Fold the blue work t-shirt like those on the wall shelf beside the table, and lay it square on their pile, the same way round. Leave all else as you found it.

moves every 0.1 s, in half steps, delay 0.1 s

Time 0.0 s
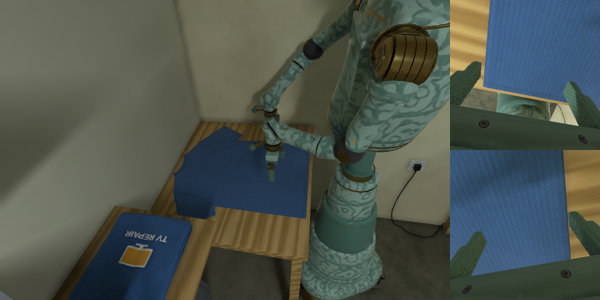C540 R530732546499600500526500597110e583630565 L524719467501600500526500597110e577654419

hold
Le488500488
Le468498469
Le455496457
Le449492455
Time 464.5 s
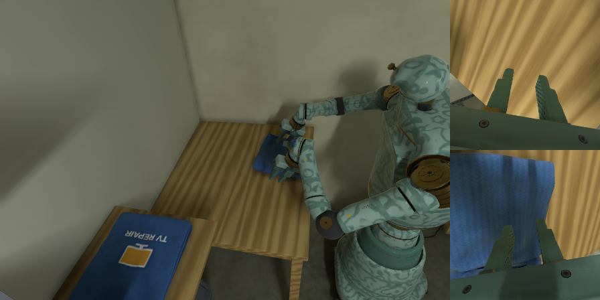C540 R540727522453587513412452504030e619705557 L525726461452587514588548501031e559703386

R484500502518476498500 L516500504520478496500
R484500498518476496504 L518500508520480496503
R482498496518478494500 L518502510520480496500
R480500494518478494500 L522502516520478496500
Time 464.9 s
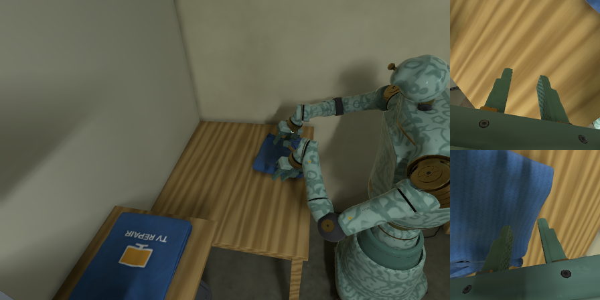C540 R536727522453587516412456480034e616704555 L528727462451585519586544525034e561707386

R480502490518478494500 L524502520522478496500
R480502490518478494503 L524502522520480498504
R480502488518478494500 L524502524520480498500
R478502486518476496500 L526504526520480496500
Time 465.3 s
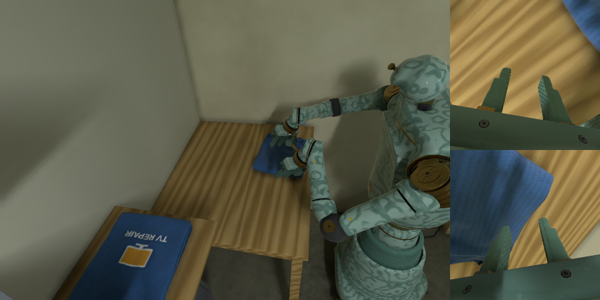C540 R531727520454587520415463462037e612703552 L532727466450584523583538542038e563710387

R478504484518476496500 L528506528520480496500
R478506484518478496503 L528506530520480498503
R480506482518478494500 L528506530520480498500
R480506482518478494500 L528506530520480496500
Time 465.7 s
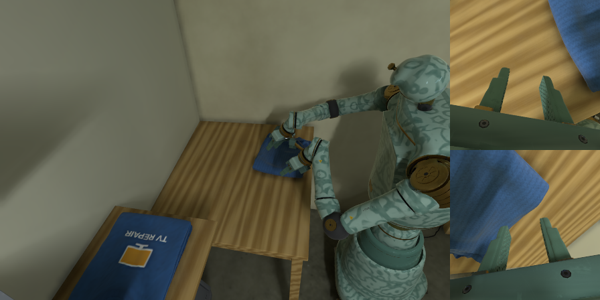C540 R527729517453585523422473444040e607702549 L538729473448581527576529559041e567714392

R480506482518478496500 L525506532520482496500
R482508482516480496503 L525508532520482498500
R482508484516480494500 L526510530520480498500
R484510484518478494500 L526510530520480496504
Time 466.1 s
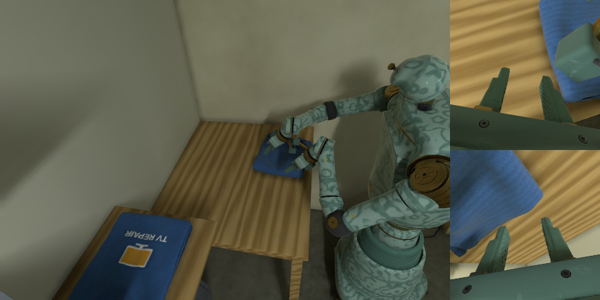C540 R522731513453584527432485428043e602701543 L544731480445577532565516574041e573720398

R484510484516478496500 L522510530520482496500
R486512484516480496503 L520512528518482498500
R488512488516480496500 L520512526518482498500
R490512488516480496500 L520512526518482498503
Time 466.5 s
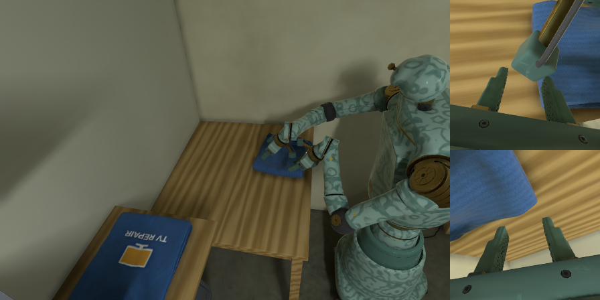C540 R519733510452582530442496419046e600700541 L548733486443575534556505583045e577722401

R490512490514482494500 L518512524518484498500
R492512490514482494503 L516514522518484498500
R494514492514482496500 L512514518516484496500
R496514494514482496500 L510514516516484496500
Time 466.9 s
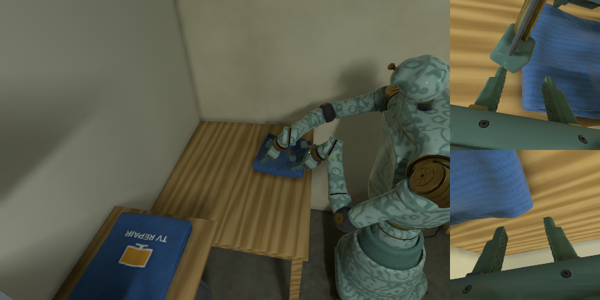C540 R517736508450580533455509411049e598700538 L551737491439571536543492590048e583726405

R498514496514482496500 L510512514516484498500
R500518498512484496500 L508518512514486498503e508506502
R502534502508490498500 L506534510508492500500e500502496
R504548506 L502548508
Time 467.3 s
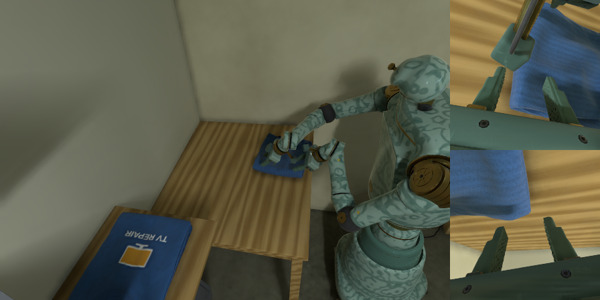C540 R516740507449579534465517408049e598700538 L553740494437569536535483592051e585727406

R504536504 L502536504
hold
hold
hold
hold
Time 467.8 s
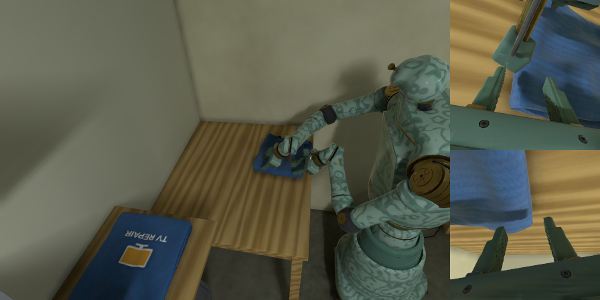C540 R517746508449579534466518408049e599702538 L553746494437568536535483592051e585727405

hold
R502504502 L502504502
R502510504498500502503 L502512504498500500500
R502514506496500502500 L502516506
R502516506 L502516506498500500500
R504516506498500500500 L502516506498500502500
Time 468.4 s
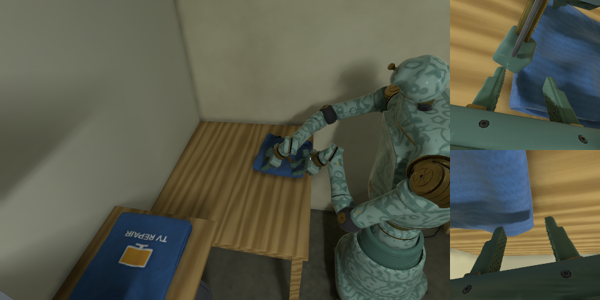C540 R517748509448579533465516408052e600703539 L553748495437569536535484592051e586727405

R504514506496500502500 L502518504496500502500
R502514506 L504518506
R502514506496500502500 L504516506498500500500
R502514506 L502514504498500500500
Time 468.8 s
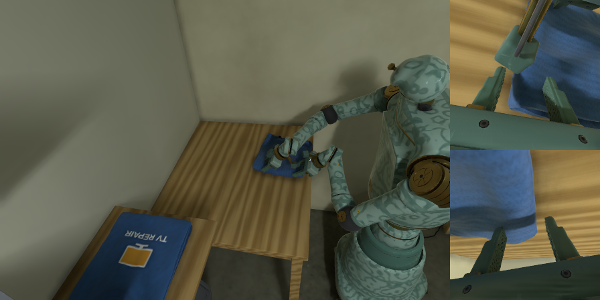C540 R517751510447579531465514407052e602704540 L553752496436569534535486593051e586727407

R502512506 L502514504
R502508502
R502502500
hold
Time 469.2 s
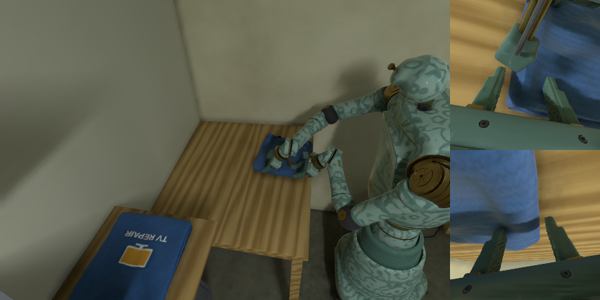C540 R518754511447579530465512407052e603705541 L554755497436569533535487593051e587727408

hold
L500500500
R500500500 L500502500
R500504500498500500500 L500504498
R502506500 L500506498
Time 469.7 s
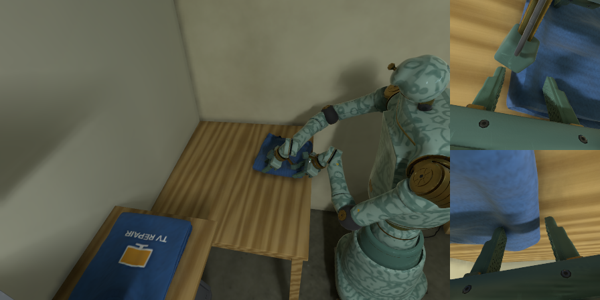C540 R518754511447579530465512407052e603705541 L554755497436569534535487593051e587727408

R502506500 L502506500e492496500
R500506500 L502506500e492496500
R500506498 L500506500498500502500e498498500
R500504498 L500506498
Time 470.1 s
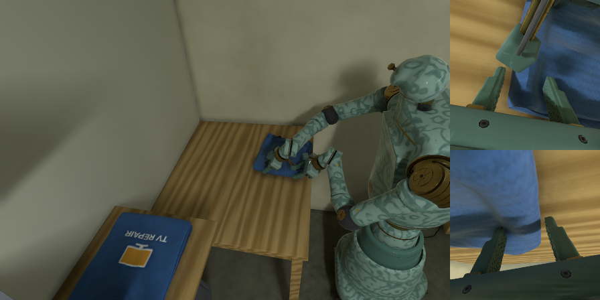C540 R518756511447579530465512407052e603705540 L554757497436569533535487593051e586727407

R502504500 L500506500
R502506500 L500508500
R500508500 L500506500
R500506498 L502506500
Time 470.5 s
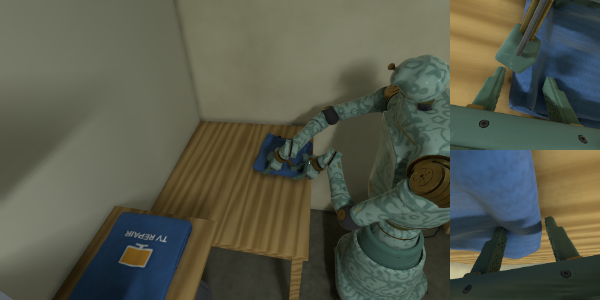C540 R518757511447579530465512407052e603706540 L553758497435569533535488593051e586727407

R502506500 L502506498
R502506500 L500506498
R500506500 L500506498
R500506500 L500506500
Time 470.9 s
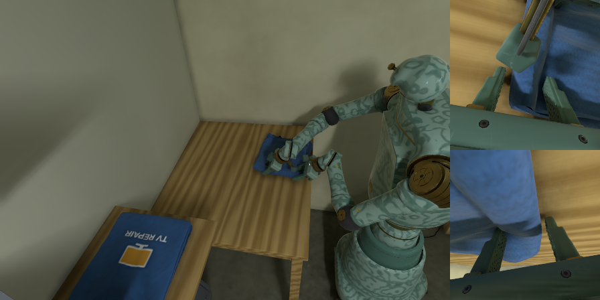C540 R518758511447579530465512407052e603706540 L554759497436569533535488593051e586727407

R502508500 L500508500
R502508500 L500508500
R500510498 L500510498
R500500500 L500498500
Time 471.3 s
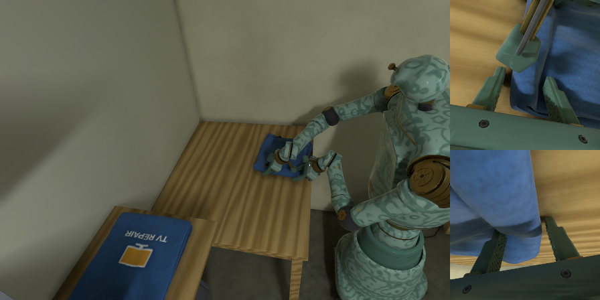C540 R518759511447579530465512407052e603706540 L554760497435569533535487593051e586727407

L500498500
R500500500
hold
hold
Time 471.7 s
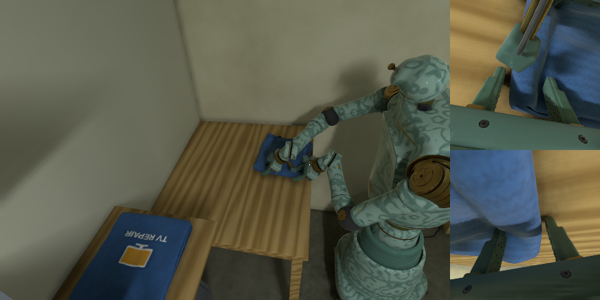C540 R518759511447579530465512407052e603706540 L554760497435569533535488593051e586727407

hold
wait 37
R500502500500500500496 L500500500500502500497
R502502500 L500502500
R502502502500500500495 L500504502498500500496
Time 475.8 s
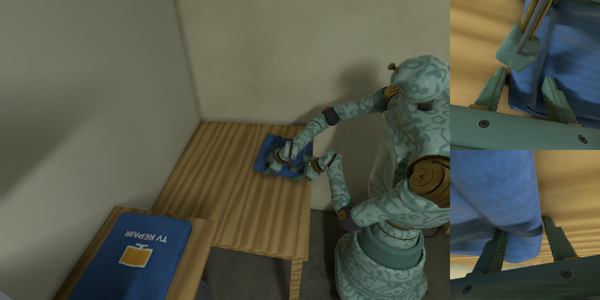C540 R518759511447579530465512407049e603706540 L554760497436569534536487593048e586727407

R502502504 L502502502
R502502504498500500496 L502502504498500500496
R502502504 L502502504
R502502504500500500496 L502502504500500500496
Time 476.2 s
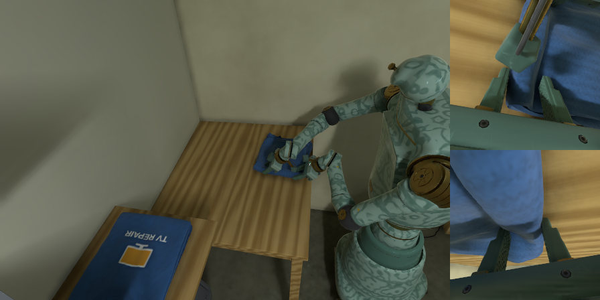C540 R518759512447579530465512407040e604706540 L554760498435569533535488593040e587727408

R502502504 L502502504
R502502504498500500496 L502502504498500500496
R502502506 L502502504
R502504506500500498495 L502502504498500498496
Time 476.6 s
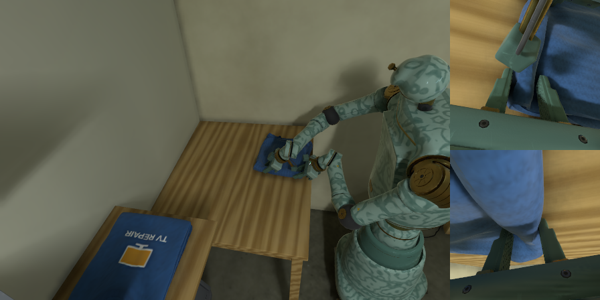C540 R518759513447579530465511407033e604706541 L554760499435568533535488593033e587727408

R502504504 L502502504
R502502502500500500497 L502502504500500500496
R502502504 L502502506
R502502504498500500495 L502502506500500500495
